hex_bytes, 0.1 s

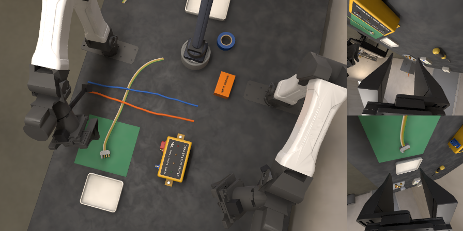R -266 854 98, 18 81 -56, 98 -21 2, 60. L 111 819 -64, -71 69 -12, 34 20 -92, 50. Camera 968, -1 98 18, 100 1 0

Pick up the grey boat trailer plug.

7DA8438A47EA86479132C77B7948D684A86C8A2555
